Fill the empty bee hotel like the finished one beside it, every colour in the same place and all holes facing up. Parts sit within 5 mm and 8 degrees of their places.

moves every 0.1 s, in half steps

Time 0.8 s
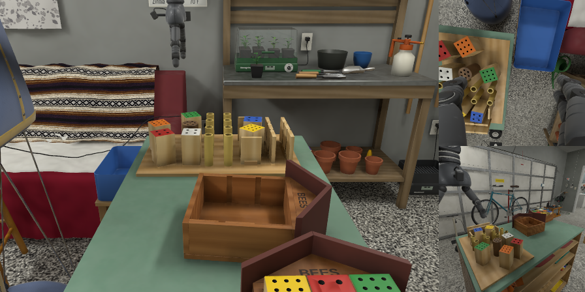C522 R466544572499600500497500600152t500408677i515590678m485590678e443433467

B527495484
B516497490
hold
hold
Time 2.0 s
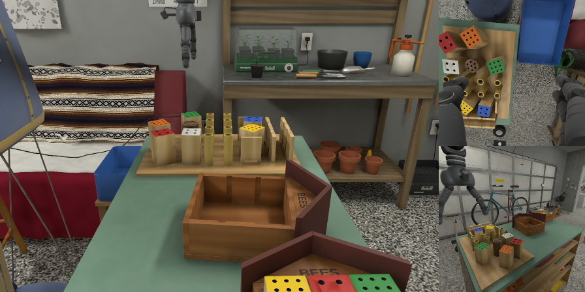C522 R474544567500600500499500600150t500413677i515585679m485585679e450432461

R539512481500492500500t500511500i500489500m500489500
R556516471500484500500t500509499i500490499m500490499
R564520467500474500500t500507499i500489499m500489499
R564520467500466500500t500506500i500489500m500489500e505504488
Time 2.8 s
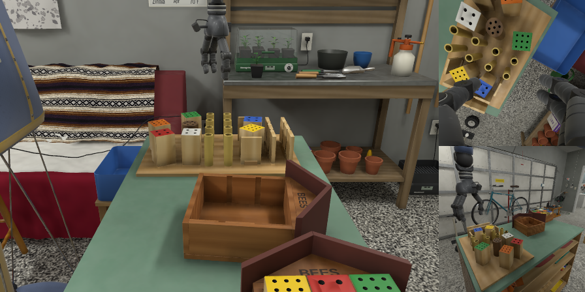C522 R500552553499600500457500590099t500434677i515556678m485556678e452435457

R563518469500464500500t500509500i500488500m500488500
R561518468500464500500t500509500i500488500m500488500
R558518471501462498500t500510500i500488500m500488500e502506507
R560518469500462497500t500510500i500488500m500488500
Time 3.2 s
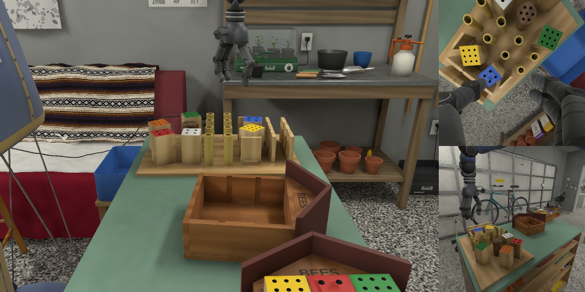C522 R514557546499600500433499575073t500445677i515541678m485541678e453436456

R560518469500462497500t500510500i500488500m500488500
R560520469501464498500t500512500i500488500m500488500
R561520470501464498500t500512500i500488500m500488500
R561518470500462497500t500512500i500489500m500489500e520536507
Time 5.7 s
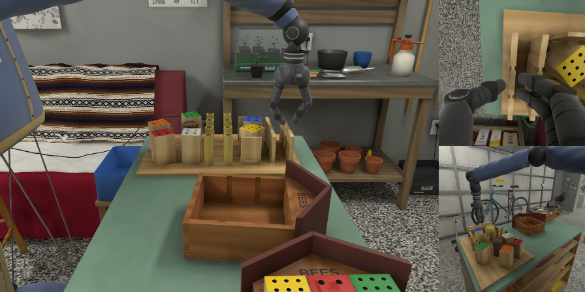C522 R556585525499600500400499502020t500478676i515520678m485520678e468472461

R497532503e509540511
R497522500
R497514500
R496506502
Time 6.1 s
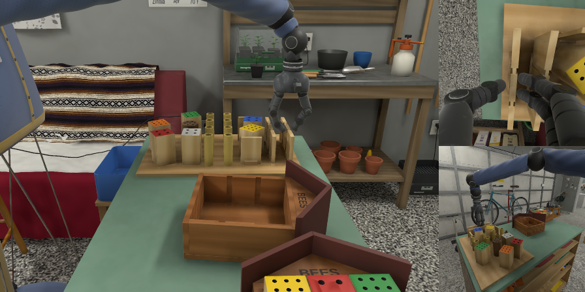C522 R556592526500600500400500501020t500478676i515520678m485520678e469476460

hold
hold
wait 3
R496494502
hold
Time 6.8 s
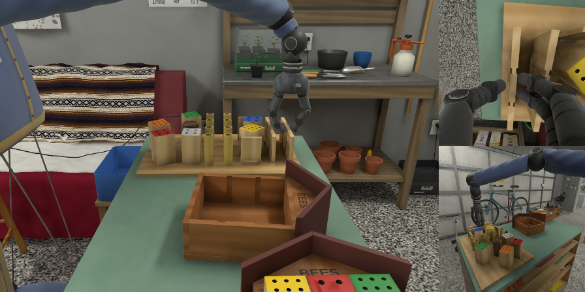C522 R556592526500600500400500501020t500478676i515520678m485520678e469476460

hold
hold
Rt500503500i500497500m500497500
Rt500504500i500496500m500496500
Ri500496500m500496500
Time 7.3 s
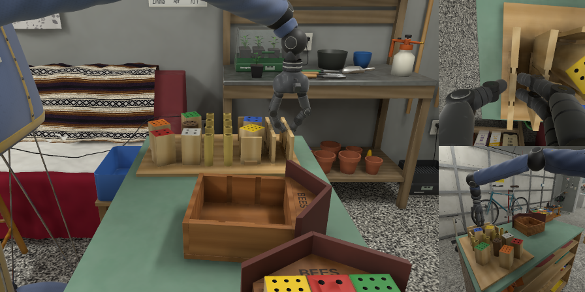C522 R556591526500600500400500501014t500481676i515517678m485517678e469476460

Rt500504500i500496500m500496500
Rt500504500i500496500m500496500
Rt500501500i500500501m500500501
Rt500510496i500492497m500492497
Rt500521489i500483492m500483492
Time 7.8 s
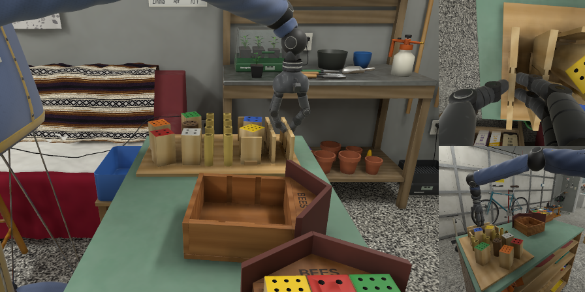C522 R556591526500600500400500501009t500484676i515515678m485515678e469476460

R497496500t500526486i500479490m500479490
R497486500t500524488
R497474500t500525486i500479490m500479490
R497452500t500526486i500478490m500478490
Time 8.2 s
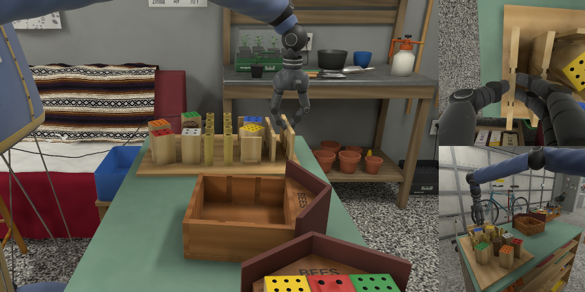C522 R556588526500600500400500501006t500486675i515514677m485514677e469475460

R495430496
R490412481
R484410463499502502500
R477424437
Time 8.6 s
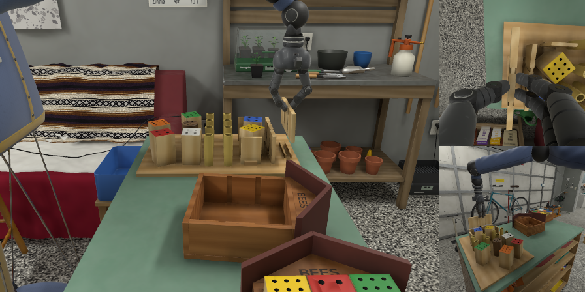C522 R555573522500600500400500502005t500486675i515514677m485514677e466463455

R468448416502502501500
R466472401502504501500
R464486397e495474394
R463496398500502503500e491480399
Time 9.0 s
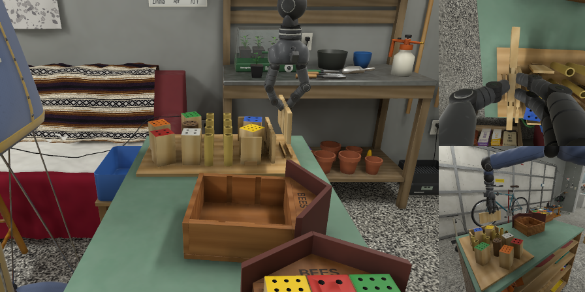C522 R547565499500600500400500504005t500486675i515514677m485514677e465454430

R464496400500504503500e488486399
R464498400500504503500e487494398
R464496400e483494402
R463496398500502503500e479496404
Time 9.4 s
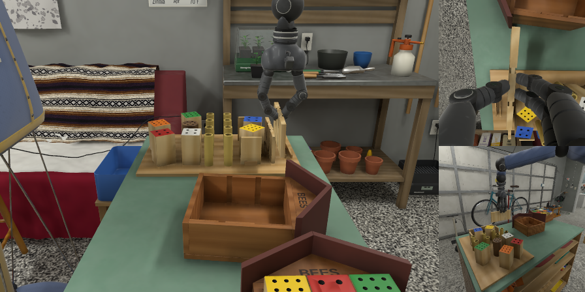C522 R540565479500600501400500506005t500486675i515514677m485514677e461450406

R463496398500504503500e475498406
R464498400502504501500e472498409
R466496401i500477489m500477489
R464496400500502503500
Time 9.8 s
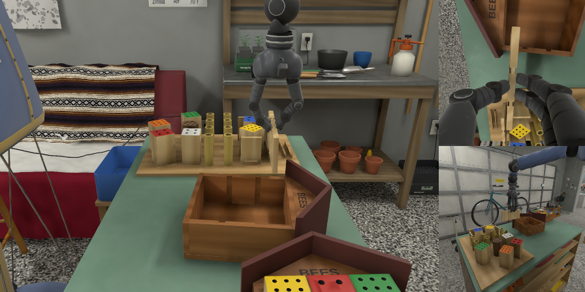C522 R532565454499600502400499508005t500486675i515514677m485514677e453448384

R464498400500504503500
R464496400e462502418
R464496400500502503500e459500424
R466498406500502503500e460504430
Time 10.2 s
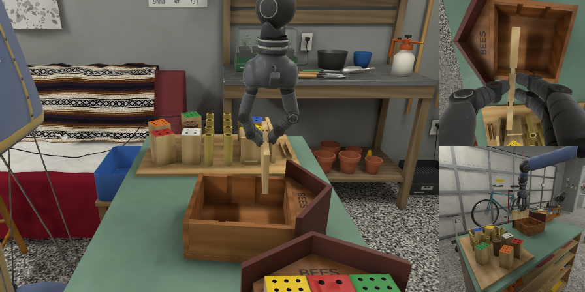C522 R524566432498600504401497510005t500486675i515514677m485514677e444448365

R468500416500502500500e463508438
R474502431
R480506449
R490512471499500502500
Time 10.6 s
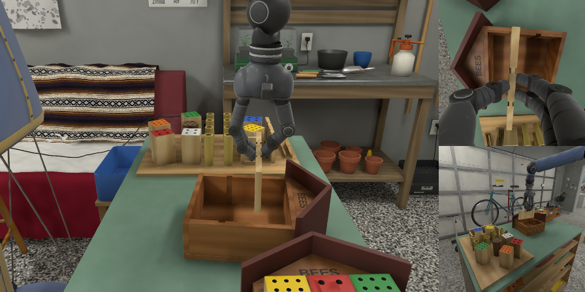C522 R520567418498600504401498511005t500486675i515514677m485514677e436449353

R495516491
R497510500
hold
hold
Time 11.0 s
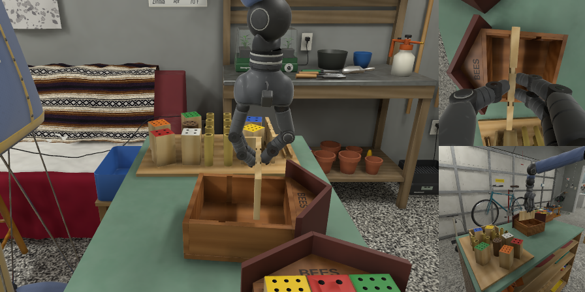C522 R520570417497600503401497511005t500486675i515514677m485514677e436450352

hold
R497498503
R500502503
R502504501
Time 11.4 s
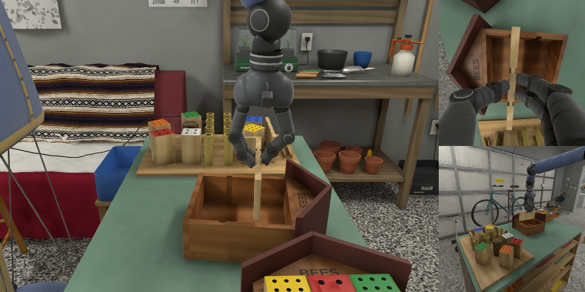C522 R520570417497600503401497511005t500486675i515514677m485514677e436451352

R503502500
R502500501
R499500502
R497502500
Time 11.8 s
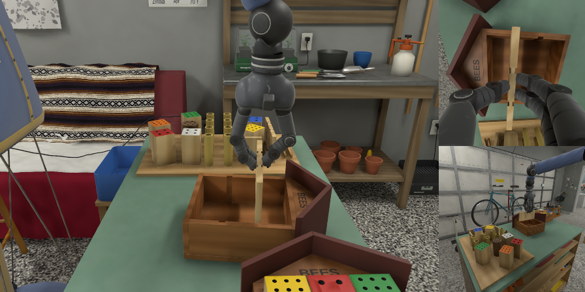C522 R520571417497600503401497511005t500486675i515514677m485514677e437451352

R497504500
R497506500
R497506500
R499496502
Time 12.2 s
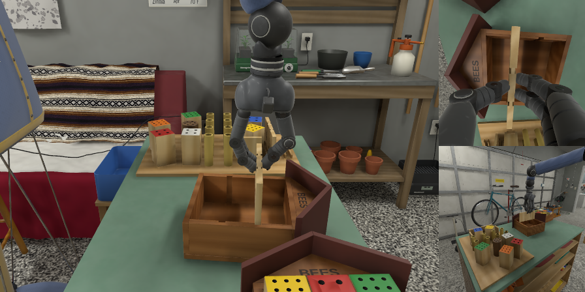C522 R520572416497600503401497511005t500486675i515513677m485514677e437452352

hold
hold
hold
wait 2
R497492500
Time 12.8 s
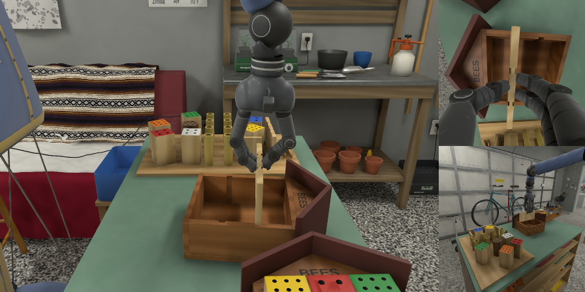C522 R520572416497600503401497511005t500486675i515513677m485514677e437452352

R497488500
R497488503
R498490506
hold
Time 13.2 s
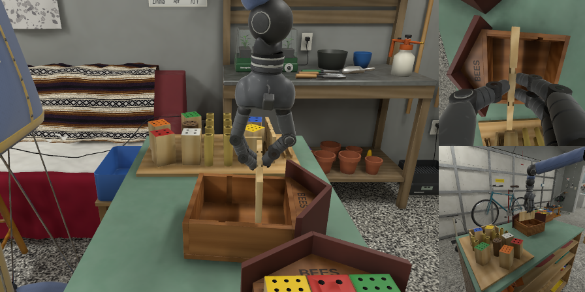C522 R520571416497600503401497511005t500486675i515514677m485514677e437451352

hold
R499496502
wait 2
R497498503
R497498503501502498500
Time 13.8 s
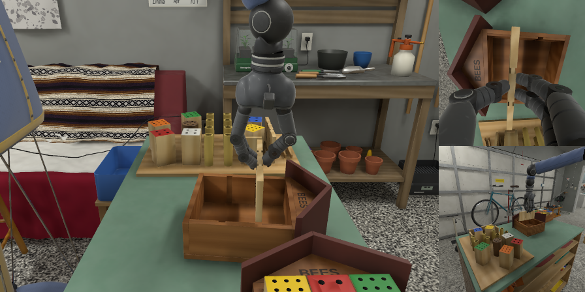C522 R520571417497600503401497511005t500486675i515514677m485514677e437451352

R499498502
R499498502
R499500502
R499502502
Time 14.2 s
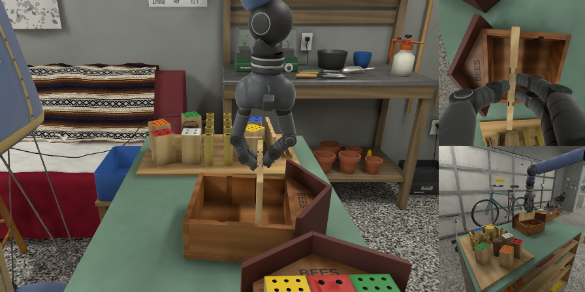C522 R521571417498600504401497512005t500486675i515514677m485514677e436452351

R497504500
R497506500
R497508500t500525487i500477489m500476488
R499506502
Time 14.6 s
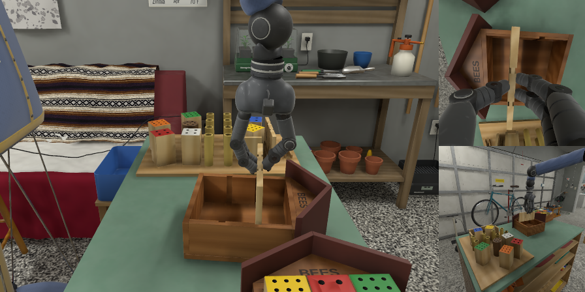C522 R521573416498600504401497512005t500486675i515514677m485514677e437453351

R497502503
R497500503
hold
R499496502
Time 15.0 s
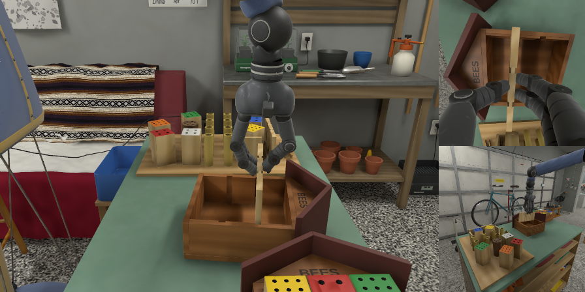C522 R521574416498600504401498512005t500486675i515514677m485513677e437454351

hold
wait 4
R497490503
R496484502
R496480502
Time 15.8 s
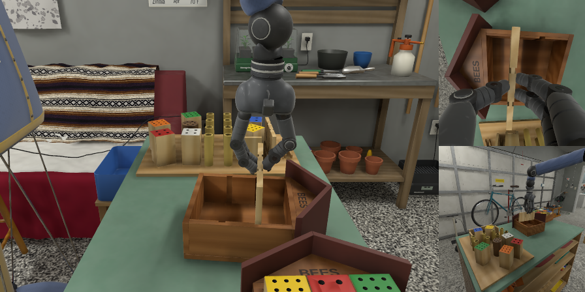C522 R520573416498600504401497512005t500486675i515514677m485513677e436453351

R497480503
R497486503
hold
hold
R497496503
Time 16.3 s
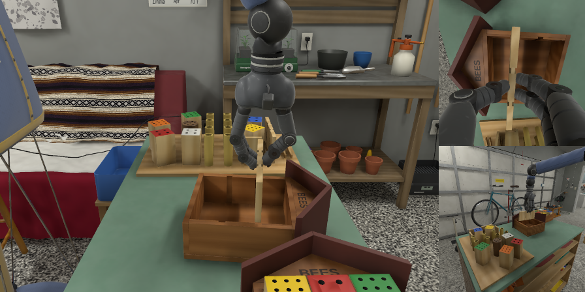C522 R520571416498600504401498512005t500486675i515514677m485513677e436452351

R497496503500498500500
hold
R497496503
hold
R497500503
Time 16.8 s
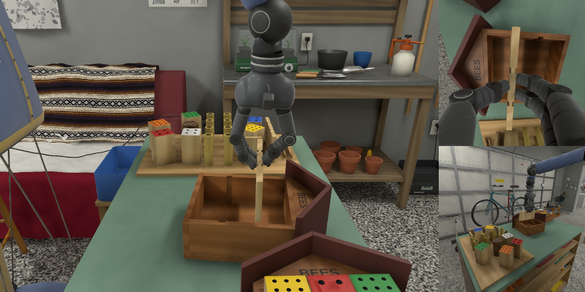C522 R520571416498600504401497511005t500486675i515514677m485513677e436452351

R497504503
R497504500
R497502500
R497504500
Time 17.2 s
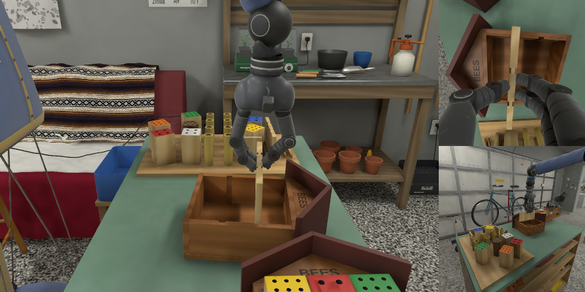C522 R520572416498600504401497511005t500486675i515514677m485513677e436453351

R499496502
hold
hold
hold
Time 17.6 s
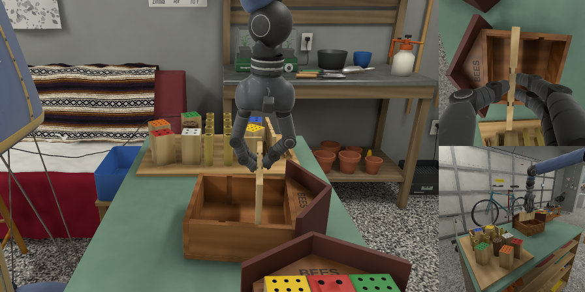C522 R520572416498600504401497511005t500486675i515513677m485513677e436453351

hold
hold
R497490503
R497486503
R497488503
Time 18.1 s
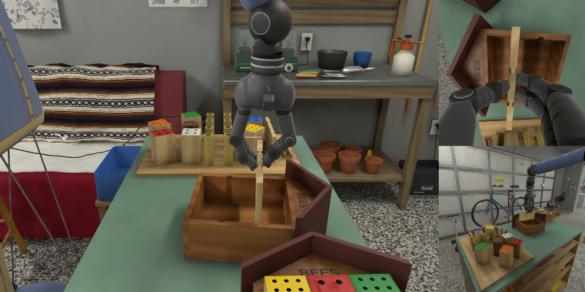C522 R520571416498600504401497511005t500486675i515513677m485513677e436452351

R497492503
R499494504
hold
R497496503
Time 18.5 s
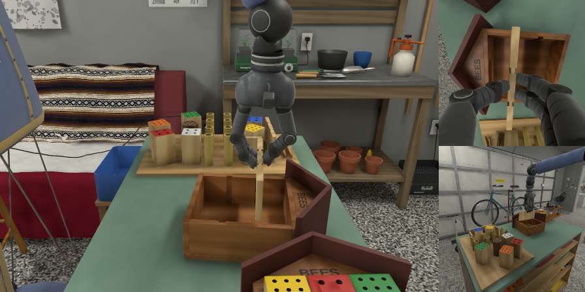C522 R520570417498600504401497511005t500486675i515513677m485513677e436452351

Rt500524488i500476488
hold
hold
R497496503
hold
hold
R497496503
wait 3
R499498502
R499500502
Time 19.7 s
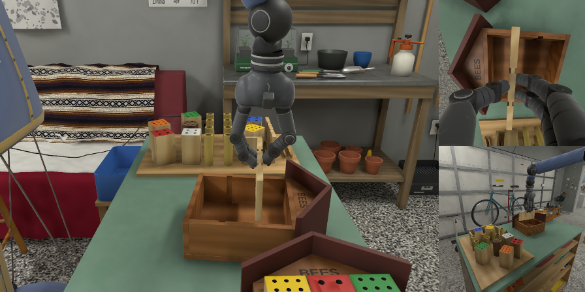C522 R520570417498600504401497511005t500485675i515513677m485513677e436452351

hold
R497500503
R497502503
R497504500
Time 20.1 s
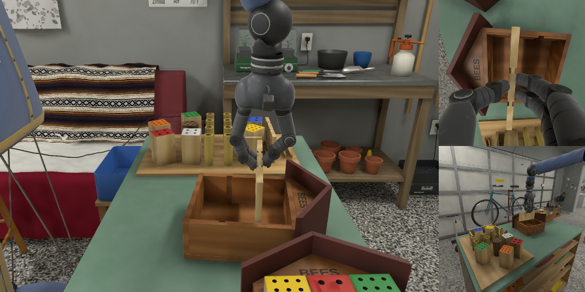C522 R520571417498600504401497511005t500485675i515513677m485513677e437453351

R498506499
R498506499
R497506500
R497506503
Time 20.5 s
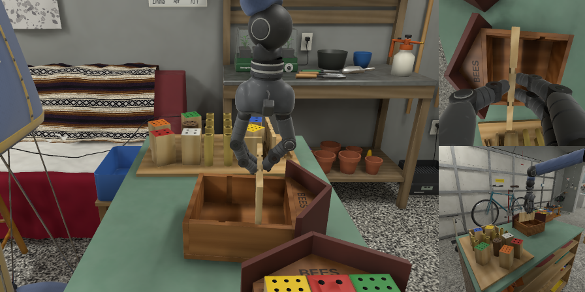C522 R520574416498600504401497511005t500485675i515513677m485513677e437454351

R497502503
hold
hold
R497506503499500502500
R499520504497500500500
